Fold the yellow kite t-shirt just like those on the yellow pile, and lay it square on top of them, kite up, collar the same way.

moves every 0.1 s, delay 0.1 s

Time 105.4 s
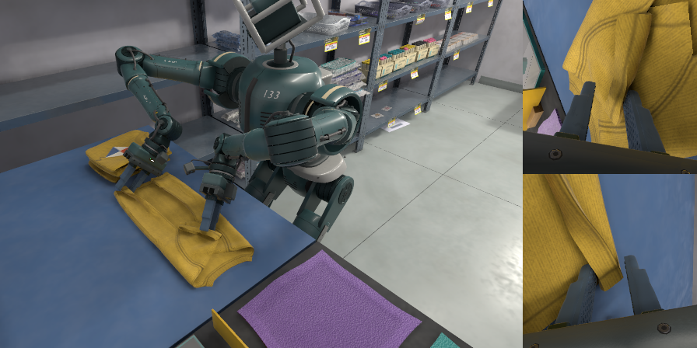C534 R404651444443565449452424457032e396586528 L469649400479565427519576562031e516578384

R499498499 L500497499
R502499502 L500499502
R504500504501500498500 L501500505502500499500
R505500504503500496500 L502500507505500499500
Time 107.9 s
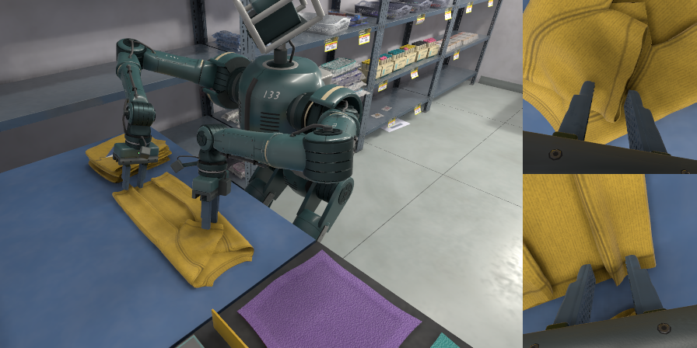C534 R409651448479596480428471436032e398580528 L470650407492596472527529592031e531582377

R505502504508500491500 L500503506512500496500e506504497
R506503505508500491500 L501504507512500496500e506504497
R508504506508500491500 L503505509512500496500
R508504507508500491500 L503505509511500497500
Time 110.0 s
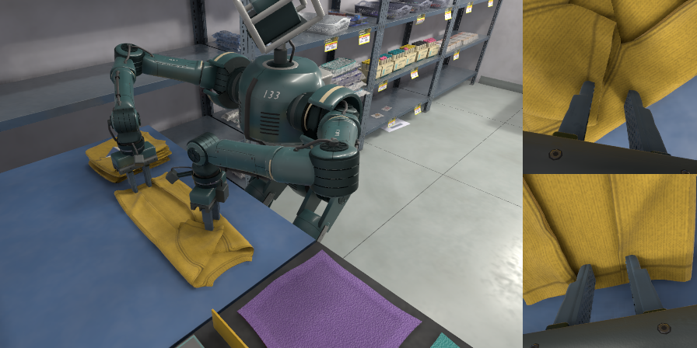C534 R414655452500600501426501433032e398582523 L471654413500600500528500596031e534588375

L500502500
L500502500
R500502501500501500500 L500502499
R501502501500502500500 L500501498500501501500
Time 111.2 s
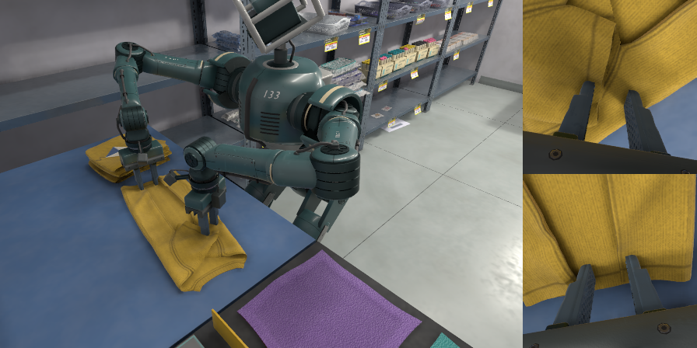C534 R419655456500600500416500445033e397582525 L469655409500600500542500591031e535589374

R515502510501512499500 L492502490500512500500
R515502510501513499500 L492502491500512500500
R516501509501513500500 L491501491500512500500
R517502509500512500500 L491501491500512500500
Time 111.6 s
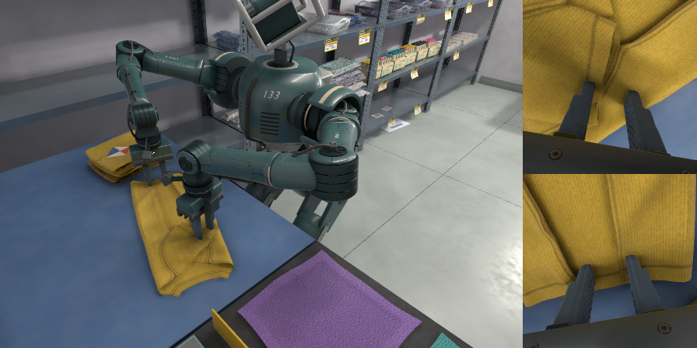C534 R424655460500600500408500460033e398581527 L466655406500600500556500583031e534590374

R517502508500512499500 L491502492500513500500
R517501508500512499500 L490502493500513500500
R517502507501513499500 L489502493500512500500
R518502506501513499500 L489502494500512500500
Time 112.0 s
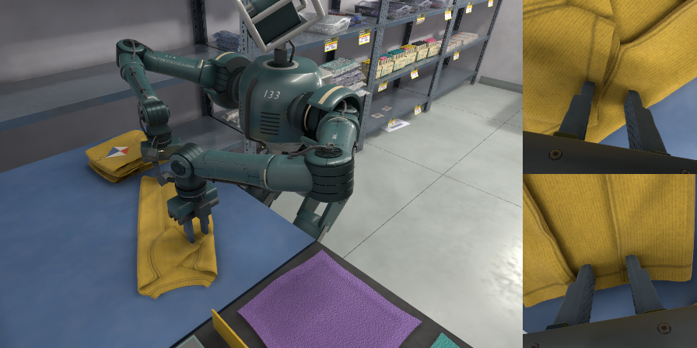C534 R431655464500600500403500477033e398580527 L462655402500600500570500571031e532591375

R518501505500512499500 L489501494500513500500
R518501504500512500500 L489501494500513499500
R518502503500512500500 L488502495500512499500
R518502503500512499500 L488502496500512500500
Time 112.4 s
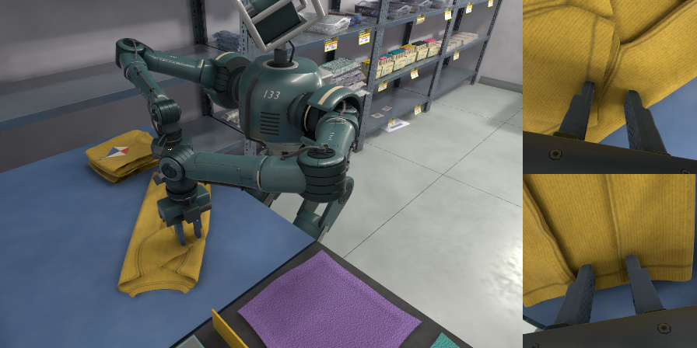C534 R438655466499600500400499495033e398579525 L458655400500600500582500557031e529591376

R517501502500513499500 L488501497500513500500
R517501502501513499500 L487502498500513500500
R518501501500512499500 L486502498500512500500
R518501500500512499500 L486501499500512500500
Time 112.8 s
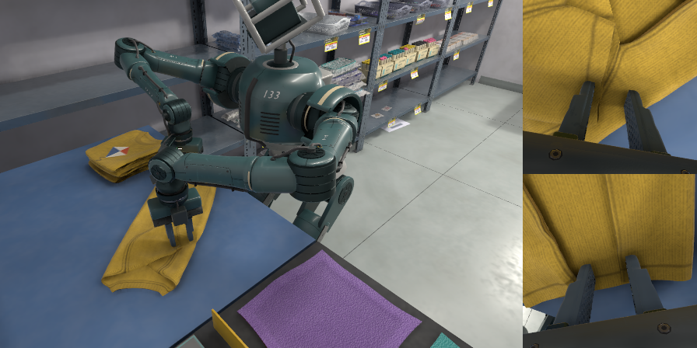C534 R445655467500600501401499513033e399578521 L453655398500600500591500542031e525592377

R517501499500512500500 L487502499500512500500
R517502498500513500500 L486502500500513500500
R517501498500513500500 L486501500500513500500
R516501497500512499500 L485502502500512500500
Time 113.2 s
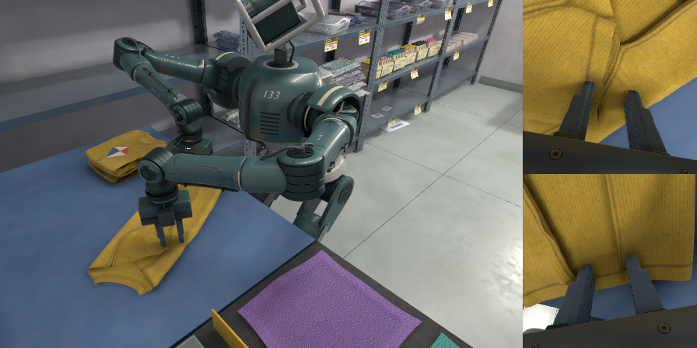C534 R452656467499600500405499530033e401576515 L447655398500600500597500525031e520593379

R516501496500512499500 L486502502500512500500
R515501496500512499500 L485502503500513500500
R515502496500513499500 L485502503500513500500
R514502495500513499500 L485501504500512500500
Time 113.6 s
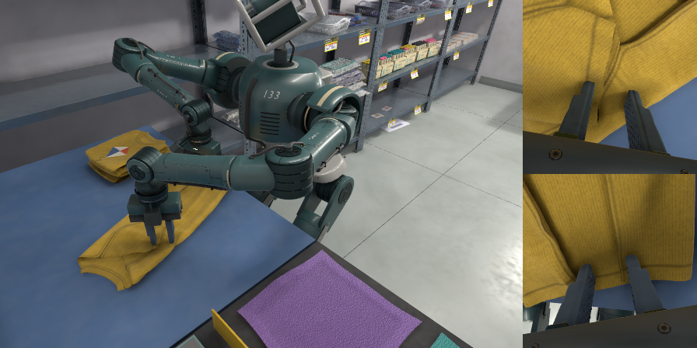C534 R458655466500600501411499546033e403575509 L441655399500600500600500508031e514594381

R514501494500512500500 L486502505500512500500
R513501493500512500500 L486502505500512500500
R512501493499511500500 L486502506500512500500
R510502493499510499500 L487502506500510500500
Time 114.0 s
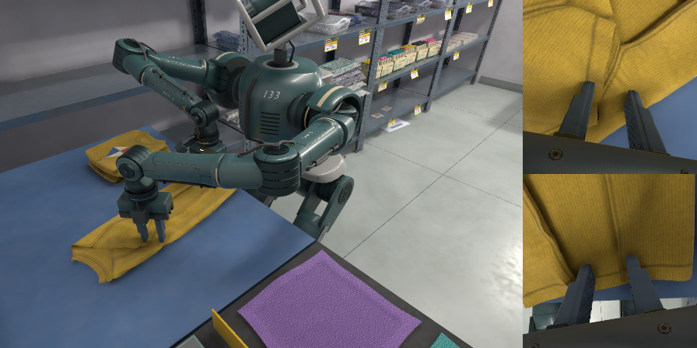C534 R464655464499600501421499561033e406574502 L436655400500600500600500490031e509594384

R508501494499509499500 L489502505500509500500
R507501495500508499500 L490502505500508500500
R506501495500506500500 L492501504500506500500
R504501496500505500500 L494502503500505500500
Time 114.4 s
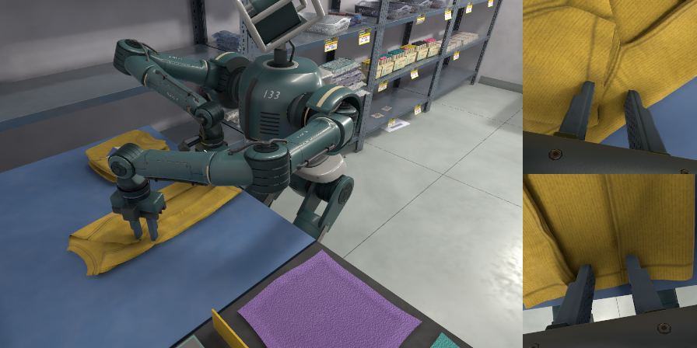C534 R467655461500600501430499571033e409574498 L431655402500600500597500477031e505595387

R503501497 L496502502
R502502498499502499500 L497502502500502500500
hold
hold
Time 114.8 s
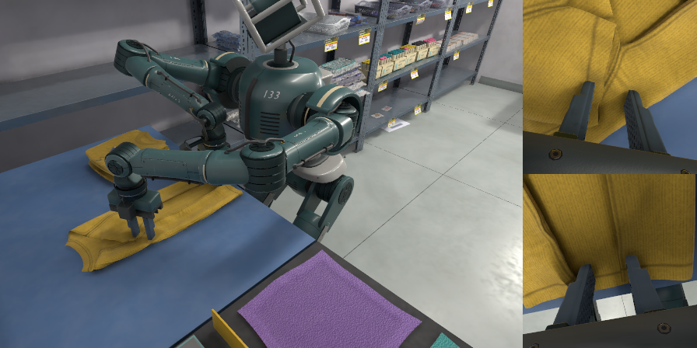C534 R469656460500600501433499574033e410573496 L429655403500600500596500472031e503595388

hold
R500498500 L500499500
R499493499500499500500 L500496500500499500500
R498484498500497500500 L499489499500498499500
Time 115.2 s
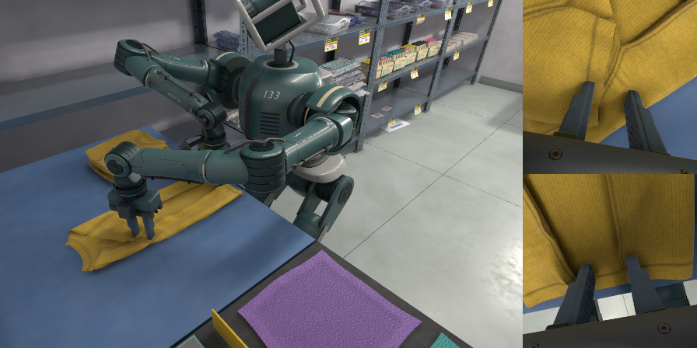C534 R469655460500600500433500575032e409573497 L429654403500600500596500472031e503595388

R497477497500496499500 L499484498500497499500
R494478497499494499500 L498483498501496500500
R490483495499491500500 L498486497501494500500
R485489492498487501500 L497491495501492500500
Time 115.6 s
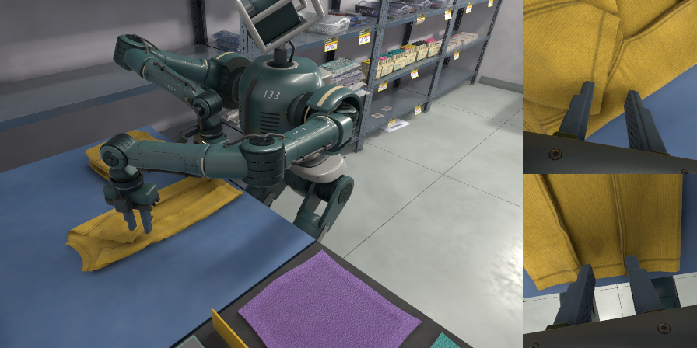C534 R467646459501600500428501569032e409571501 L428648403500600501597500477031e503593389

R480492490498484501500 L496496495502490500500
R476494489498483501500 L495498494502488500500
R472494487498482501500 L494498493502488500500
R468495486497482501500 L494498493502489501500
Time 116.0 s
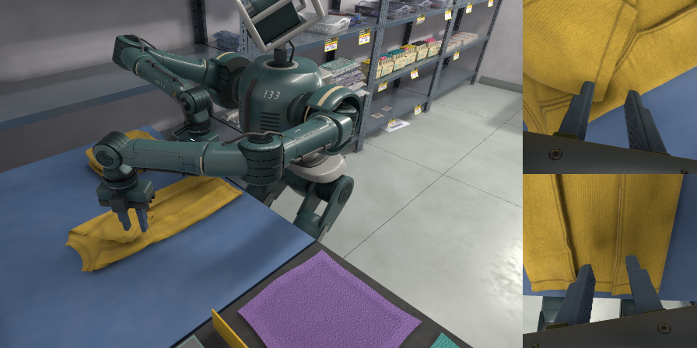C534 R458643455500600497414501551032e406572506 L427646400500600503600500492031e502592390

R465496485497482500500e492507517 L494499492502489501500
R463497483498482501500 L493499492502489500500
R462496482498482501500 L492499492502488500500
R462497481497482501500 L492499491502488500500
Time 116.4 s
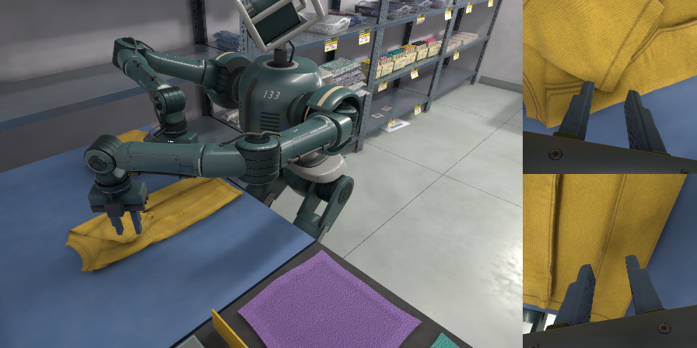C534 R443641448500600493404502527032e402576512 L424646397499600506600501508031e500592391

R461498481497482501500 L493499491502489500500
R461499480498482501500 L492499491502489501500
R462499478498482501500 L492499491502489501500
R464499477497482501500e500505495 L492499491502489500500
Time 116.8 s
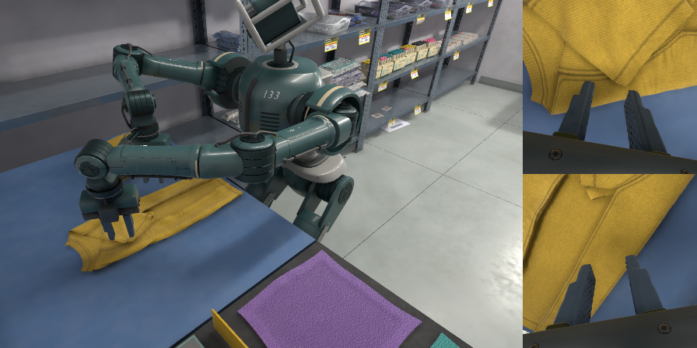C534 R427640439502599490400502502032e400581515 L421645393497600509597501525031e498593393

R465499477497482501500 L493500491502489500503
R467500476497482501500 L493500492502488500500
R469501474497482501500 L493500492502488501500
R468503471498482500500 L493501493502489501500
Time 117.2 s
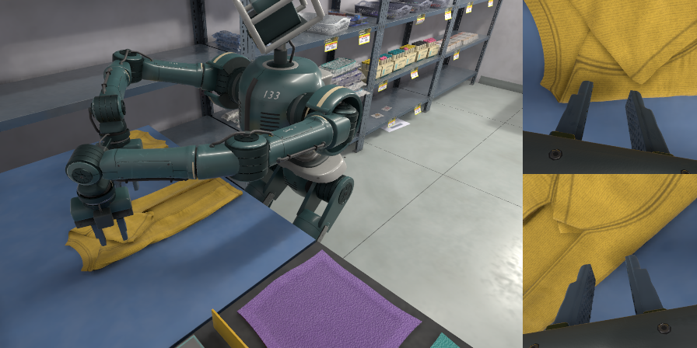C534 R413640429505599487403501476032e400584511 L418645390495599512591500541034e495594396

R467504468498482500500 L494503493502489501500
R469507466498482500500 L494506493502489501500
R471508468498483500500e516510464 L494508493502489501500
R477509474498484499500 L495509494501489501500
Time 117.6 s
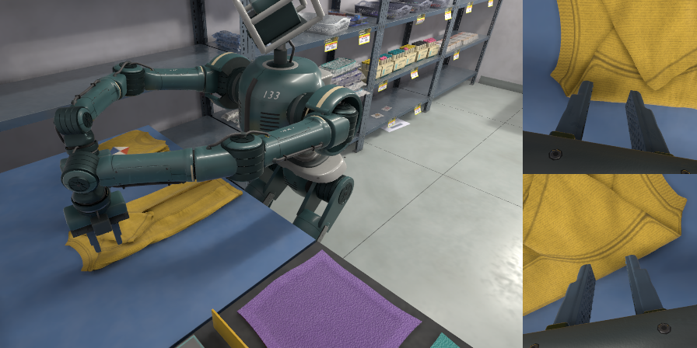C534 R399642416509599486412501452032e403590499 L415646387492599514583499555034e493595398

R482510480498486500500 L495509495501490501500
R488514488498488500500 L496508496501493501500
R493516493499491500500 L497506497501495501500
R496514496499494501500 L498504498500496501500
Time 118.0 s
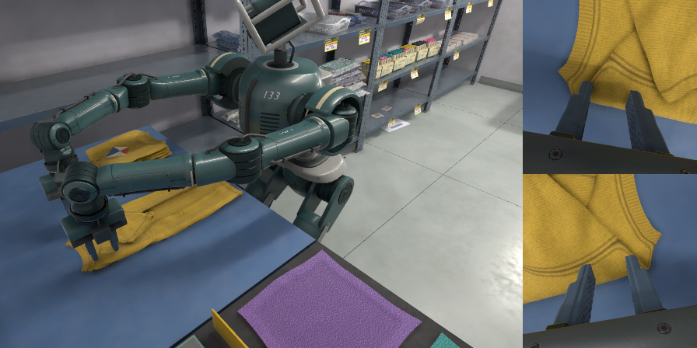C534 R393647408513598486423501436032e410594487 L413650385489598515576499565034e491598399

R499510497500496501500 L499502498500497501500
R499505499
hold
hold
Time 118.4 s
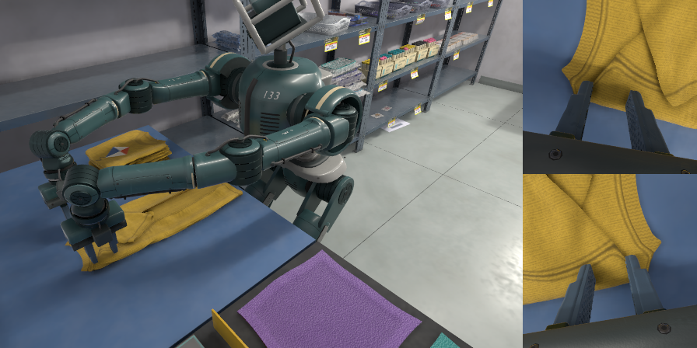C534 R392651407513598486427500432032e411597485 L413651384487598514573500568034e492598399

hold
R500502500 L500502500
R500504500 L500504500
R500506500 L500506500
R500505500 L500506500
